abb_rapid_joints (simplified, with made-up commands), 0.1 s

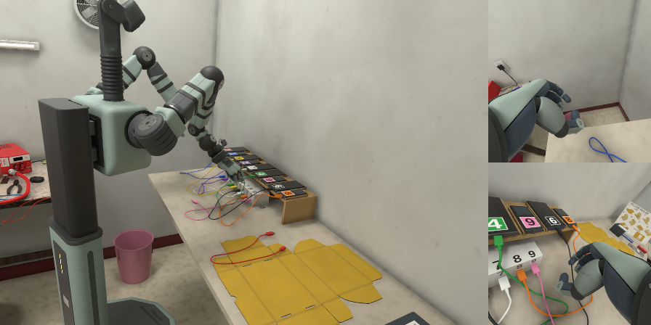R joints 127 -5 32 122 64 1 111, 457 -210 131, 38 2 -92, 7 -100 1, 11, tips 14 23 90, 14 57 92, 6 37 63, -8 34 56. L joints 137 -1 22 114 57 -2 101, 525 257 204, 50 0 -87, 0 -100 0, 11, tips 15 -23 90, 15 -56 92, 5 -37 62, -9 -34 55. Torso joints 753. Base. Camera -462 -1015 647, 72 61 -33, 66 -75 8
T_ROB_R: MoveAbsJ [127.0,-4.5,31.6,121.6,64.4,1.5,110.9], v10, fine, tool0;
T_ROB_R: g_MoveTo 11.3;
T_ROB_R: Set_thumb [14.4,22.8,90.4];
T_ROB_R: Set_index [14.4,56.6,91.8];
T_ROB_R: Set_middle [5.6,36.8,62.8];
T_ROB_R: Set_ring [-8.2,33.9,55.7];
T_ROB_L: MoveAbsJ [137.5,-1.3,21.7,113.7,56.6,-2.2,100.6], v10, fine, tool0;
T_ROB_L: g_MoveTo 11.2;
T_ROB_L: Set_thumb [14.7,-22.8,90.4];
T_ROB_L: Set_index [14.5,-56.3,91.8];
T_ROB_L: Set_middle [5.3,-37.0,62.1];
T_ROB_L: Set_ring [-8.6,-33.9,55.3];
Set_torso [752.5];
Set_base [0.0,0.0,0.0];

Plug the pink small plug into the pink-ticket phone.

T_ROB_R: MoveAbsJ [129.2,-4.5,32.8,126.9,62.8,6.3,107.0], v300, fine, tool0;
T_ROB_R: g_MoveTo 11.1;
T_ROB_R: Set_thumb [14.2,22.1,90.4];
T_ROB_R: Set_index [14.4,56.7,91.8];
T_ROB_R: Set_middle [5.6,36.8,62.9];
T_ROB_R: Set_ring [-8.2,33.9,56.0];
T_ROB_L: MoveAbsJ [137.4,-1.3,21.7,113.6,56.6,-2.2,100.6], v10, fine, tool0;
T_ROB_L: g_MoveTo 11.4;
T_ROB_L: Set_thumb [14.8,-22.6,90.4];
T_ROB_L: Set_middle [5.3,-36.9,62.6];
T_ROB_L: Set_ring [-8.7,-33.9,55.3];
